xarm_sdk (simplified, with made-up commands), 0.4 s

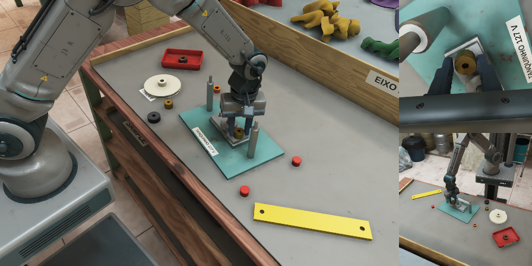R 525 -223 66, 0 0 -100, -77 64 0, 33. Base. Camera 15 -579 661, 50 51 -70, 71 -70 0
arm.set_servo_cartesian([524.6, -223.3, 66.4, -179.8, 0.1, -129.8])
arm.set_gripper_position(255)
base.move(0.0, 0.0, 0.0)

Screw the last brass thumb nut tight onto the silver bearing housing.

arm.set_servo_cartesian([523.9, -222.2, 134.4, -179.8, 0.1, -129.4])
